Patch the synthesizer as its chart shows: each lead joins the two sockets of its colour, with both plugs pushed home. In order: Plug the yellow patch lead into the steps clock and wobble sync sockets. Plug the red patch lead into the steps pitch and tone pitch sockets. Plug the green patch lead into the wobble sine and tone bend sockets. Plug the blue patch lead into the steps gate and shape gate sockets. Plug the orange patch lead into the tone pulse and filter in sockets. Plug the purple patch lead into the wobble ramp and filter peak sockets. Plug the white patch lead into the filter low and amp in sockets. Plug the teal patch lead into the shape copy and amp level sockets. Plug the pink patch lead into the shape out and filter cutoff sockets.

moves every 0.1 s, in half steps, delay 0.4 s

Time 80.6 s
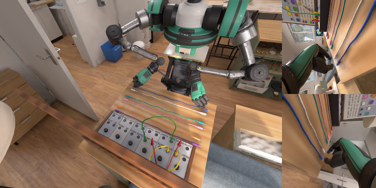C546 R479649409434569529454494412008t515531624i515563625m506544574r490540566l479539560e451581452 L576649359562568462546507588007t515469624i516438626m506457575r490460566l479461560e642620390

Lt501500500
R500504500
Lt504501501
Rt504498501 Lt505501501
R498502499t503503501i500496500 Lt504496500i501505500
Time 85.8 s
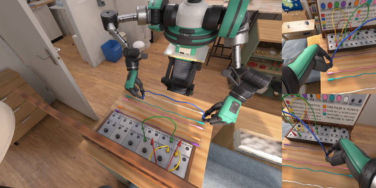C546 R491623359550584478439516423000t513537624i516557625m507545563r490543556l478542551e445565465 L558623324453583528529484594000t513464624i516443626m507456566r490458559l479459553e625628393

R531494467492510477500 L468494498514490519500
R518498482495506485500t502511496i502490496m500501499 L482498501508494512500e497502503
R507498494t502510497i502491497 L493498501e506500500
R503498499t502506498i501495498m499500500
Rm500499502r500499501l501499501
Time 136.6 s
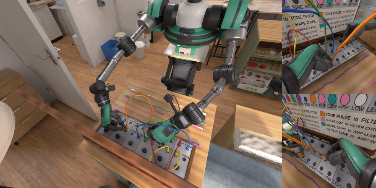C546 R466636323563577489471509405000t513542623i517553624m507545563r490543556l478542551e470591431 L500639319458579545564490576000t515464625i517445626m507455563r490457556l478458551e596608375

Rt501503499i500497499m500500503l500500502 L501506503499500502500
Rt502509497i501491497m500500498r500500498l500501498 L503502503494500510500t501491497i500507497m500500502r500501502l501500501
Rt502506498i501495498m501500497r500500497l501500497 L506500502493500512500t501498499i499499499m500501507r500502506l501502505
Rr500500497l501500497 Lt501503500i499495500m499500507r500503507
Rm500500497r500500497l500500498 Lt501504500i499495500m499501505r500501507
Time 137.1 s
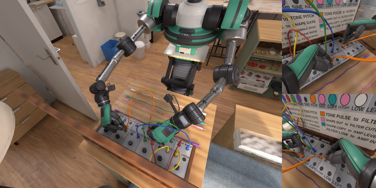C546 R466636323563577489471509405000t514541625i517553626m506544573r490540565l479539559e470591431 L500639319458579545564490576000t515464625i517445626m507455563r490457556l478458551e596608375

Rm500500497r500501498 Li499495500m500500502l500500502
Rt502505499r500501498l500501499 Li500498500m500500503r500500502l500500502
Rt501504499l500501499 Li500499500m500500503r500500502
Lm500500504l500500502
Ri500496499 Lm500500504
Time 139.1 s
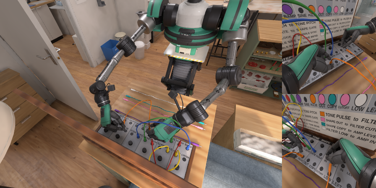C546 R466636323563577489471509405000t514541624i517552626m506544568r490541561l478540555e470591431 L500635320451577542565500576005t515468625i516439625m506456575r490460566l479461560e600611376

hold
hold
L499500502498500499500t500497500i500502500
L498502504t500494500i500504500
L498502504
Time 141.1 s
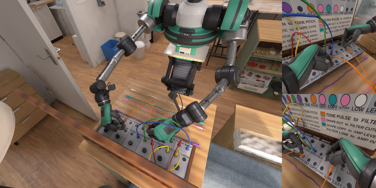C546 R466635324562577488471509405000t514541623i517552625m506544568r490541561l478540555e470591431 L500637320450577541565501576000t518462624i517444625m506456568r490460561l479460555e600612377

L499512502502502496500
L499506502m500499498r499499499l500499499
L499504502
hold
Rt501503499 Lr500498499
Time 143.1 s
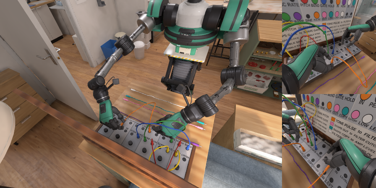C546 R466631325547588493494495400009t515529624i515564625m506544574r490541565l478540559e467590433 L508628322451577541564500577007t516469624i516438625m507456568r490460561l479461556e607613376

R502498510489474521500 L534498518512490503500
R502498510488474523500 L531502509513488501500
R502500510488474523500 L529502503513488501500
R501500509488474523500 L524500499513488501500
R501500509488474523500 L523500497510488502500
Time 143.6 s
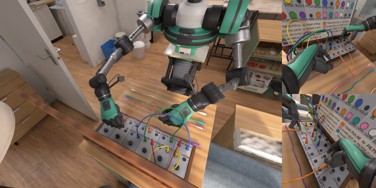C546 R466631327528595491519485403008t515530624i515564625m507544574r490540566l479539560e465591436 L516624331448575542559496581007t515469624i516437625m507457572r490460566l479461558e617618380

R502500510488474523500 L519500495510488502500
R504500510489474521500 L516498493513486501500
R502500512489474521500e488498514 L514494493513486501500
R500500511488476523500 L514494493511488500500
R501500509486476523500 L512494492511488500500
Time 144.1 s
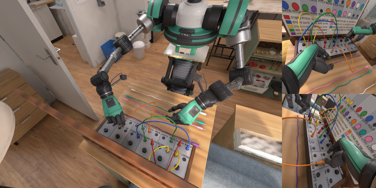C546 R465631330509598485546482413008t515530624i515564625m507544574r490540566l479539560e463592438 L523625332442569543549488586007t515469624i516437625m507457574r490460566l478461559e624621383

R502502512489474521500 L512490492510486502500
R502500512489474521500 L513490495512486503500
R502500510488474523500 L514490493513488501500
R500502511488474523500 L515488491511488500500
R502502512489476521500 L514486493510488502500
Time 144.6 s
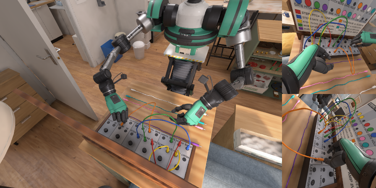C546 R465631332492596473569486429008t515530624i515564625m506544574r490540566l479539560e461592442 L527623330436564543538478590007t515469624i516437625m507457574r490460566l478461559e625621384

R501500509491480518500 L513488495508490501500
R500500506493486512500 L510490496506492500500
R501500503497492507500
hold
hold
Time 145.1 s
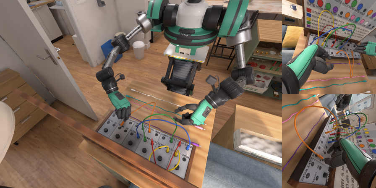C546 R465631334480589460586496448008t515530624i515564625m507544574r490540566l479539560e459593446 L530620328430558541527469591007t515469624i516437625m507457574r490460566l478461559e627621385

hold
R499500502493500501500
R501502503484500502500
R500506504477502503500
R500510504472502506500
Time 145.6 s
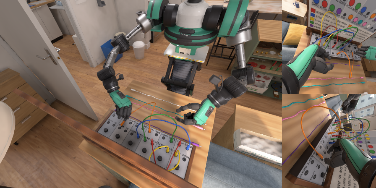C546 R465631335477587456589501454008t515530624i515564625m507544574r490540566l479539560e458594447 L531619327428557540524467591007t515469624i516437625m507457574r490460566l478461559e627621384

R498518504468500509500
R501524503469500507500
R501532503476502505500
R499538502483502504500
R500534500
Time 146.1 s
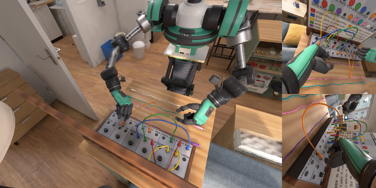C546 R465632335473578443589497454008t515530624i515564625m507544574r490540566l479539560e456598454 L531619327428557540524467591007t515469624i516437625m507457574r490460566l478461559e627621384

R502524501
R502512501e500498500
hold
Rt504501500
Rt503503500i500497500r500500499
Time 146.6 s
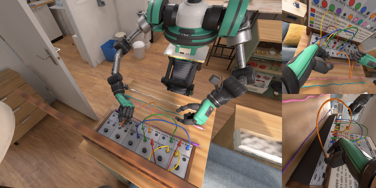C546 R465640335469564430588492454008t515530624i515564625m507544574r490540566l479539560e458605461 L531619327428557540524467591007t515469624i516437625m507457574r490460566l478461559e627621384

Rt504507498i501493498m500500497r500500497l500500498
Rt504511497i502489496l500500497
Rt504512497i502489496m500500497r500500497l501500497
Ri501491497m500500497r500500497l501501497
Ri501492498m500500497r500500497
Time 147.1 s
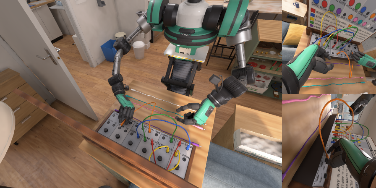C546 R465641335469564430588492454007t512531624i515563626m507544574r490540566l479539560e457605461 L531619327428557540524467591007t515469624i516437625m507457574r490460566l478461559e627621385

Rm500500497r500500497l500500498
Rm500500497r500500497l500500498
R497502501t502508498i501492498m500500497l500500498
R497492501m500500497r500501497l500501498
R499478502
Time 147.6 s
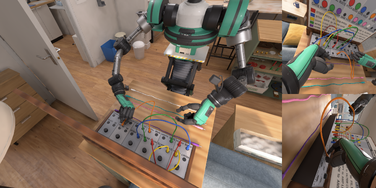C546 R465641335469564429588492454000t513536623i516557624m507544569r490540561l479540555e458605461 L531619327428557540524467591007t515469624i516437625m507457574r490460566l478461559e627621385

R503468508503504493500t502507498m500500497l500501498
R509466515506510485500t501504499i500496499r499501499
R509468515509516478500t501502500i500498500m500501499r499502500l500501500
R506472511511520474500m500500501r499501501l500500501
R506476507511522472500t501504500i501496499
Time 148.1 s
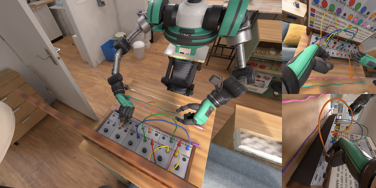C546 R465639335469564430588492454000t514537623i516557624m507544566r491541557l479540552e457604461 L531619327428557540524467591007t515469624i516437625m507457574r490460566l478461559e627621385

R507480505511522472500m500500502r500500501l500499501
R507480505511520472500i501495499r500500501
R505482504511520472500t500505499
R507482505511522472500l501500501
R507484505510522472500t500506498i500494498
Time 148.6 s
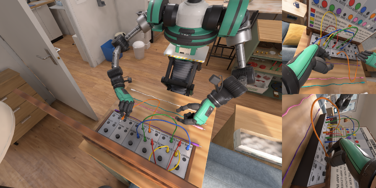C546 R467632338474575440577479440000t514536624i516558625m507544565r490542558l478541552e455601464 L531619327428557540524467591007t515469624i516437625m507457574r490460566l478461559e627621385

R505484504511522472500
R507486505511520472500
R507486505511520472500
R507488505511522472500
R507488505511522474500
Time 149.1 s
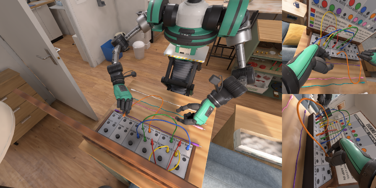C546 R469628340485586452557468424000t513536624i516557626m507545566r490542559l479540553e454600463 L531619327428557540524467591007t515469624i516437625m507457574r490460566l478461559e627621385

R507488505511522472500
R504488506511520472500e497496501
R506490507511520472500e497496501
R506490507510522472500e499500502
R507490505510522472500
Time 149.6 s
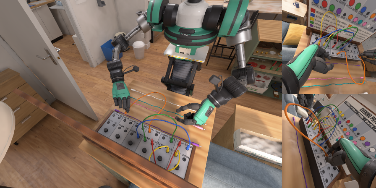C546 R471624342502593464528465411000t513536624i516557625m507545566r490542559l479541554e455601463 L531619327428557540524467591007t515469624i516437625m507457574r490460566l478461559e627621385

R506492507511520472500
R506492507511520472500
R506492507511522472500
R506492507511522472500
R507492509511520472500
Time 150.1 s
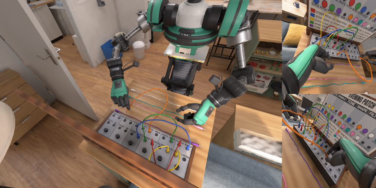C546 R473622344519593470503469405000t513536624i516557625m507545566r490542559l479541554e454600463 L531619327428557540524467591007t515469624i516437625m507457574r490460566l478461559e627621385

R507494509511520472500
R507496509511520472500
R507496509511520472500
R509496510511520472500
R509498510511522472500
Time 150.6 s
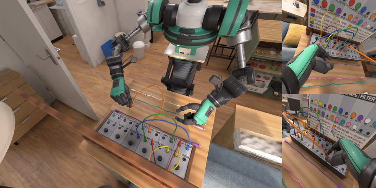C546 R476620346539588474478482404000t513536624i516557625m507545566r490542559l479541554e455602464 L531619327428557540524467591007t515469624i516437625m507457574r490460566l478461559e627621385

R508500512511522472500
R508500512511520472500
R509502510511520472500
R509502510511520472500
R508502512511520474500
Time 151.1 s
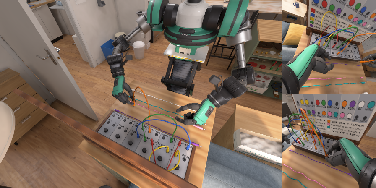C546 R479619349558577473455503411000t513536624i516557625m507545566r490542559l479541554e455604466 L531619327428557540524467591007t515469624i516437625m507457574r490460566l478461559e627621385

R508502512511520474500
R507502509509516478500
R506502507507512483500
R503500503
R502500501501502498500
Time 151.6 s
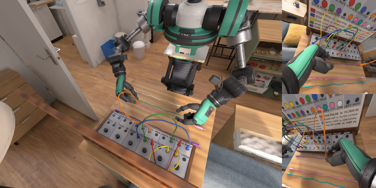C546 R482619351570563467442525422000t513536624i516557625m507545566r490542559l479541554e456606469 L531619327428557540524467591007t515469624i516437625m507457574r490460566l478461559e627621385

hold
hold
hold
hold
R491498485497494503500
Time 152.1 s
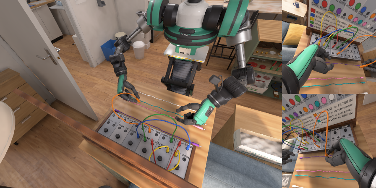C546 R483619352574557464439534428000t513536624i516557625m507545566r490542559l479541554e456607470 L531619327428557540524467591007t515469624i516437625m507457574r490460566l478461559e627621385

R483498469494488508500
R473498454492482514500
R467498443491478518500t502507498i501494498
R465498438489476517500t502508498i501493498l500500499
R465498438489476517500t502509497i502491497m500500499r500500499l500501499
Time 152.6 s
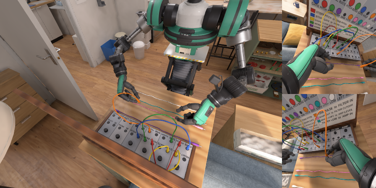C546 R482619350574558466441532426000t513536624i516557625m507545566r490542559l479541554e457606467 L531619327428557540524467591007t515469624i516437625m507457574r490460566l478461559e627621385

R465504438488476519500t502510497i502490497m500500498r500501498l500501498
R467510439488476519500t502511497i502489496r500501498
R470522442490476520500t502512496i502488495m500500498r500501498
R475534446490478520500
R486546466493486512500
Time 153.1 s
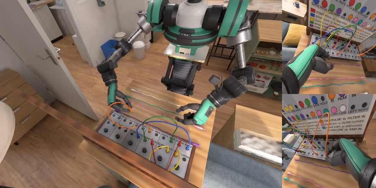C546 R473619337571565475453518413000t514537624i516557625m507545566r490542559l478541553e460603453 L531619327428557540524467591007t515469624i516437625m507457574r490460566l478461559e627621385

R494550489495494507500i501489496
R496540498
R499526502t502510497i501490497
R499514502t502506498i501494498
R500504500t502505499m500500501r500499501
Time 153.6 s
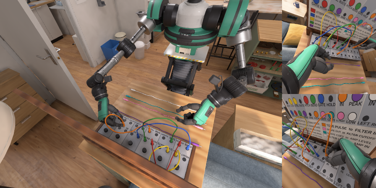C546 R466626323566574483471504404000t513537624i517556625m507545563r490543556l478542551e469595434 L531619327428557540524467591007t515469624i516437625m507457574r490460566l478461559e627621385

Ri500494498m499500502l501500501
Rr500499502l501499502
Rm500500502
hold
hold
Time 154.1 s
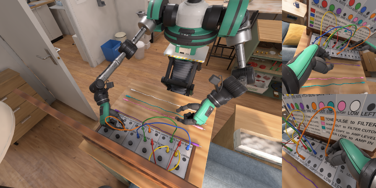C546 R466633323565574483471503404000t514537624i517557625m507545563r490543556l478542551e471597434 L531619327428557540524467591007t515469624i516437625m507457574r490460566l478461559e627621385

R502502501506502502500
R502506501510502502500
R502506501
R502508501
R502508501
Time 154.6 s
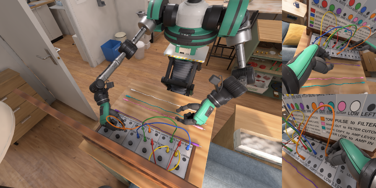C546 R466633323564575483471503404000t514536624i516557625m507545566r490542559l479541553e471597434 L531619327428557540524467591007t515469624i516437625m507457574r490460566l478461559e627621385

R500508500
R499506502
R499506502
Rt500507498
Rt500508497i501493498
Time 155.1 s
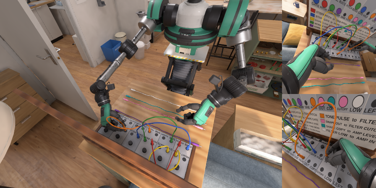C546 R466635323564576485470507405000t514536624i516557625m507545566r490542559l479541553e472596432 L531619327428557540524467591007t515469624i516437625m507457574r490460566l478461559e627621385

Rt500509497i502492497m500500499r500500499l500501499
Rt500510497i502490497m500500498r500501498
Rt500511496i502489496l500501498
Rt500512496i501488496m500500498r500501498
hold
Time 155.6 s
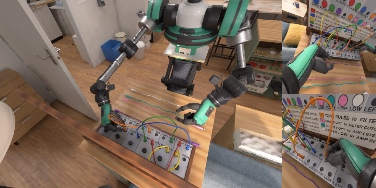C546 R466636323564575485470506405000t514537624i516557625m507545566r490542559l479541553e472596432 L531619327428557540524467591007t515469624i516437625m507457574r490460566l478461559e627621385

Rt501512496
hold
R500502500
R500500500
hold
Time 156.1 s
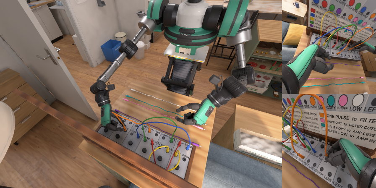C546 R466636323564575485470506405000t513537624i516556625m507545563r490543556l478542551e472596432 L531619327428557540524467591007t515469624i516437625m507457574r490460566l478461559e627621385

Rt501510497i502490497
Rt501506498i501494498
Rm500500501r500500501l500500501
Rt501505499i501495498r500499501
R500494500m500500502r500499502l501499502
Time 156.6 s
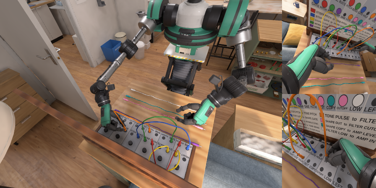C546 R466636323564576485470507405000t513537624i516556625m507545563r490543556l478542551e472596432 L531619327428557540524467591007t515469624i516437625m507457574r490460566l478461559e627621385

R502482501499498502500
R502474501498496506500t501506498m500500502
R503474503495492513500
R504478506492488520500
R505486509490486524500e481502520
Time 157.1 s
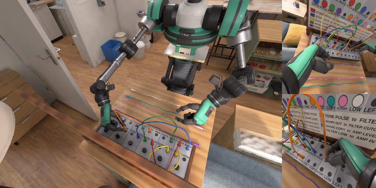C546 R466635323564576485470507405000t513536624i517557625m507545565r490542558l478541552e472596432 L531619327428557540524467591007t515469624i516437625m507457574r490460566l478461559e627621385

R507490509489484526500
R505492509489484528500
R505496509488482530500
R507496509488482530500
R507496509489484528500
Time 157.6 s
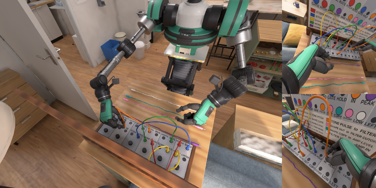C546 R467630325551585486479496402000t513537624i517557625m507545566r490542558l479541553e468596436 L531619327428557540524467591007t515469624i516437625m507457574r490460566l478461559e627621385

R506498511489484528500
R504498510488482530500
R507498509490482528500
R505498509490484528500
R505500509489484528500
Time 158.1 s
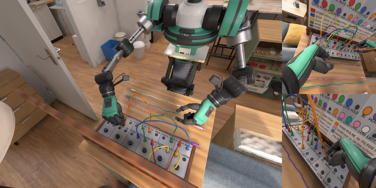C546 R467629327529594482498482402000t513537624i517557625m507545566r490542558l479541553e465598441 L531619327428557540524467591007t515469624i516437625m507457574r490460566l478461559e627621385

R506500511489482528500
R506500511488482530500
R507502509488484530500
R505502509489484528500
R505502509489482528500
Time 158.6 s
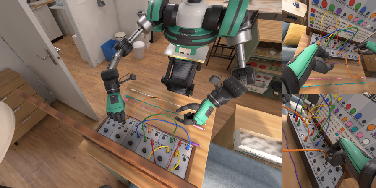C546 R468629329505597475520475405000t513537624i517557625m507545566r490542558l479541553e462600446 L531619327428557540524467591007t515469624i516437625m507457574r490460566l478461559e627621385

R504504510489482528500
R505506509489484528500
R503506508488484530500
R506508507488484530500
R506510507490484528500
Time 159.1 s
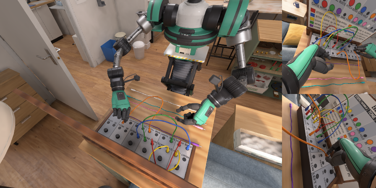C546 R468630331483592464542473413000t513537624i517557625m507545566r490542558l479541553e460601451 L531619327428557540524467591007t515469624i516437625m507457574r490460566l478461559e627621385

R504512506490482528500
R503514503488482530500
R503514503488484530500
R503516503489484528500
R501524503491486522500t502506499r500500501
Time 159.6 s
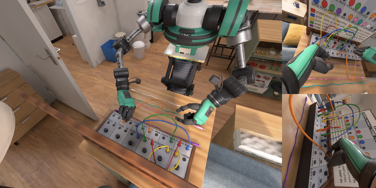C546 R469631333466580451561480424000t513537624i517557625m507545566r490542558l479541553e458602456 L531619327428557540524467591007t515469624i516437625m507457574r490460566l478461559e627621385

R501536503495492513500
R499538502498496506500
R500526500
R500514500
R502510501
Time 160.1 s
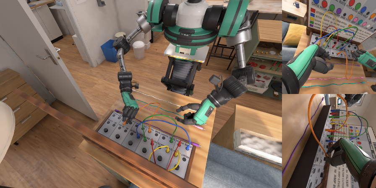C546 R469638333455565438575490435000t514537624i517557625m507545566r490542559l479541553e458604460 L531619327428557540524467591007t515469624i516437625m507457574r490460566l478461559e627621385

R502514501t503507498i501494498r500500499
R500516500t504509497i501492497m500500499
R500516500t505510497i501491497m500500498r500501498l500501499
Rt505511497i501490497
Rt506512496i502489496m500500498r499501498l500501498
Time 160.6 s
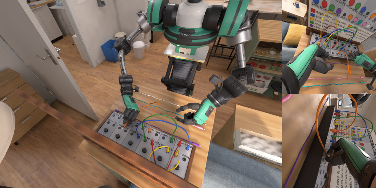C546 R469641333455564437576490436000t512537624i516557625m507545566r490542559l479541553e458605460 L531619327428557540524467591007t515469624i516437625m507457574r490460566l478461559e627621385

Ri502488496
Rt506513496l500500499
R500512500r500500499
R500506500
R500500500
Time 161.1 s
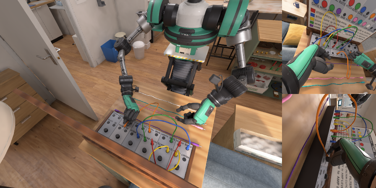C546 R469641333455563437576490436000t512537624i516556625m507545564r490543557l478542552e458605460 L531619327428557540524467591007t515469624i516437625m507457574r490460566l478461559e627621385

R500492500
R500484500
R500474500t504511497i501491497m499500499
R500476500t502507498i501494498
R499488502t502505498i501495498m500500501r500500501l500500501
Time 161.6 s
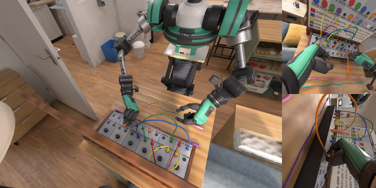C546 R469641333455564437576490436000t513537624i516556625m507545564r490543556l478542551e458605460 L531619327428557540524467591007t515469624i516437625m507457574r490460566l478461559e627621385

Rt500503499i501497499m500500502r500499502
Rt500503499i501496499l501499502
Rt499497501i499503501m500499510r500498509l501497508
Rt499501501i499499501m500499510
hold
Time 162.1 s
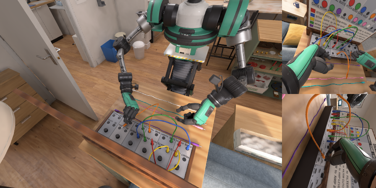C546 R469637333455564438576490436000t516541623i517553624m506545563r490543557l478542551e457603460 L531619327428557540524467591007t515469624i516437625m507457574r490460566l478461559e627621385

Ri501496500
hold
Rt501507498i502492497m500500498r500500499l500501499
R500498500t501509497i501490497m500500497r500500498l501500498
R498496499507500499500t501505498i500496498m500500498
